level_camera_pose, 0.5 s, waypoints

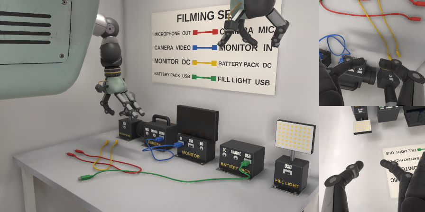R 243 -15 706, 45 73 52, -72 -4 69, 34, tips 0 -27 145, 23 100 132, 0 25 147, -23 103 129. L -156 247 1063, 7 100 2, -85 5 53, 25, tips 0 22 129, 23 -103 129, 0 -20 131, -23 -100 132. Base. Camera 395, 0 20 98, 100 0 0
R561496427545573552428496569034t500500500i500500500m500500500r500500500 L461562516507600502415505553025t500500500i500500500m500500500r500500500 B500500500

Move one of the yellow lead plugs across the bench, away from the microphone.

R561496427545573552428496569035t500499500i500504496r500500499 L450584538500600500402500521025t500499500i500501500m500500499r500496496
